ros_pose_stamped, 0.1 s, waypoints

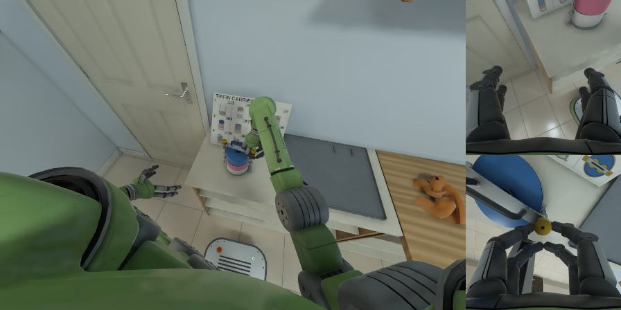R 514 6 191, 0 -1 -100, 40 -92 1, 22, tips 18 -20 146, 18 19 146, -18 8 142, -18 -7 142. L 329 375 133, 69 -24 -68, -44 -89 -12, 126, tips 18 74 147, 18 -74 147, -18 -74 147, -18 74 147. Base. Camera 101 17 773, 55 12 -83, 21 -98 0
right_pose: {position: {x: 0.5141, y: 0.0057, z: 0.1905}, orientation: {x: 0.979, y: 0.205, z: 0.000, w: 0.004}}
right_gripper: {position: 0.0224}
right_thumb: {thumb_x: 0.0178, thumb_y: -0.0197, thumb_z: 0.1460}
right_index: {index_x: 0.0184, index_y: 0.0188, index_z: 0.1462}
right_middle: {middle_x: -0.0184, middle_y: 0.0075, middle_z: 0.1424}
right_ring: {ring_x: -0.0184, ring_y: -0.0071, ring_z: 0.1424}
left_pose: {position: {x: 0.3290, y: 0.3753, z: 0.1333}, orientation: {x: 0.887, y: -0.233, z: 0.397, w: 0.034}}
left_gripper: {position: 0.1261}
left_thumb: {thumb_x: 0.0184, thumb_y: 0.0740, thumb_z: 0.1466}
left_index: {index_x: 0.0184, index_y: -0.0741, index_z: 0.1465}
left_middle: {middle_x: -0.0184, middle_y: -0.0741, middle_z: 0.1465}
left_ring: {ring_x: -0.0184, ring_y: 0.0741, ring_z: 0.1465}
base: {forward: 0.0000, left: 0.0000, turn_left: 0.000}

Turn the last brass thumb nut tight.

right_pose: {position: {x: 0.5142, y: 0.0076, z: 0.1911}, orientation: {x: 0.988, y: 0.152, z: 0.000, w: 0.001}}
right_gripper: {position: 0.0074}
right_thumb: {thumb_x: 0.0180, thumb_y: -0.0111, thumb_z: 0.1431}
right_index: {index_x: 0.0184, index_y: 0.0067, index_z: 0.1422}
right_middle: {middle_x: -0.0184, middle_y: 0.0067, middle_z: 0.1418}
right_ring: {ring_x: -0.0184, ring_y: -0.0063, ring_z: 0.1419}
left_pose: {position: {x: 0.3295, y: 0.3748, z: 0.1334}, orientation: {x: 0.887, y: -0.233, z: 0.397, w: 0.033}}
base: {forward: 0.0002, left: 0.0004, turn_left: 0.000}
